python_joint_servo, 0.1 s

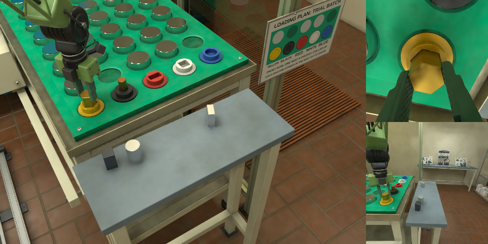R joints -16 33 113 0 35 11, 742 200 78, 0 0 -100, 9 -100 0, 36. Torso joints 625. Base. Camera 265 -464 755, 57 39 -72, 54 -84 -4
arm.servo_j([-0.285, 0.568, 1.966, 0.004, 0.610, 0.187])
arm.gripper.move(0.036)
torso.move(0.625)
base.move(0.000, 0.000, 0.000)

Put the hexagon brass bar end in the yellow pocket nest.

arm.gripper.move(0.057)
